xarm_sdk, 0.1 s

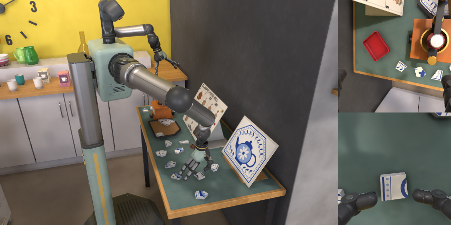R 351 -431 32, -3 0 -100, -100 -7 3, 42, tips 0 -30 129, 23 101 131, 0 29 131, -23 102 129. L 493 356 325, 28 -21 -94, -93 16 -32, 126, tips 0 76 145, 23 -103 129, 0 -74 147, -23 -103 129. Base. Camera -192 -1390 903, 33 84 -44, 92 -38 -3
right.set_servo_cartesian([351.1, -431.4, 32.3, 178.4, -0.1, -86.1])
right.set_gripper_position(282)
right.move_thumb(0.0, -30.4, 128.8)
right.move_index(23.0, 100.7, 130.9)
right.move_middle(0.0, 29.1, 131.1)
right.move_ring(-23.0, 102.2, 129.0)
left.set_servo_cartesian([493.5, 356.3, 324.9, -161.2, -8.8, -102.5])
left.set_gripper_position(850)
left.move_thumb(0.0, 75.6, 145.0)
left.move_index(23.0, -102.8, 129.1)
left.move_middle(0.0, -74.1, 146.5)
left.move_ring(-23.0, -102.8, 129.1)
base.move(0.0, 0.0, 0.0)

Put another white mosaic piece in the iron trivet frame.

right.set_servo_cartesian([351.5, -431.4, 29.0, 178.4, -0.1, -86.1])
right.move_thumb(0.0, -30.3, 128.9)
right.move_index(23.0, 102.6, 129.2)
right.move_middle(0.0, 28.9, 131.2)
right.move_ring(-23.0, 102.3, 128.9)
left.set_servo_cartesian([493.3, 356.1, 325.0, -161.2, -8.9, -102.5])
left.move_thumb(0.0, 75.8, 144.9)
left.move_index(23.0, -102.7, 129.2)
left.move_ring(-23.0, -102.7, 129.2)
